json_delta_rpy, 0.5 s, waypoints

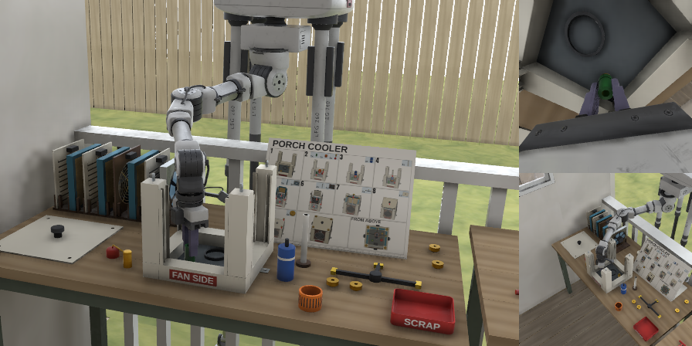R 885 -18 49, 0 1 -100, 68 73 0, 23. Base. Camera 2147 493 658, -93 -25 -29, -27 96 3

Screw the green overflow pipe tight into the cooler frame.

{"arm": {"position": {"x": -0.1, "y": -1.3, "z": -0.1}, "rotation": {"roll": 0.0, "pitch": 0.1, "yaw": -47.8}, "grip": 0.30}}
